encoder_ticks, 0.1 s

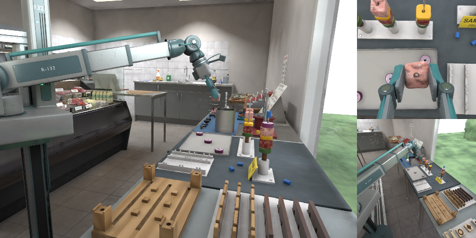R joints -62 102 135 135 -14 -75 -151, 476 696 1070, 41 28 -87, 55 -83 0, 32. Torso joints 632. Base. Camera 1110 -117 1167, -71 67 -20, 68 73 3
1339,3203,135,135,1887,1191,333,32,632,0,0,2048

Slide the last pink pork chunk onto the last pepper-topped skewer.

1368,3208,162,162,1884,1186,331,27,632,0,0,2048
